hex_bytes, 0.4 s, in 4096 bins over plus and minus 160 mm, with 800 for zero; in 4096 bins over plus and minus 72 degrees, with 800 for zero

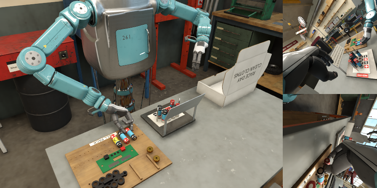R -61 673 715, 43 57 -70, 80 12 59, 12, tips 15 28 124, 16 66 126, 6 44 74. L 269 473 939, -10 92 -37, 23 39 89, 30, tips 15 -24 124, 24 -69 125, 6 -69 125. Base. Camera 1557, 0 55 83, 100 0 0

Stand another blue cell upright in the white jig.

8077FB8117FD7F4807F0A7F68377FE8017CB801800800800800800800800800800AFE800800800800800800800800800800800800
